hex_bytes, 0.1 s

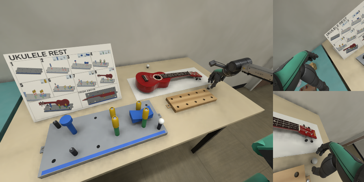R 508 432 556, 0 100 -1, 34 1 94, 45, tips 16 17 124, 24 77 125, 7 77 125, -10 40 66, -21 39 60. L -527 149 139, 1 100 0, 34 0 -94, 96, tips 15 12 123, 21 -106 124, 4 -106 125, -13 -107 122, -28 -104 102. Base. Head -20 36. Camera 474, 3 68 73, 100 -4 0

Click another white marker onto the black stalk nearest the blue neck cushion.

8018068487F07F78009D78008008008007F18008007F4800800800800800800800800800800800800800000800800800800800800800800800800800800800800800800800800800800
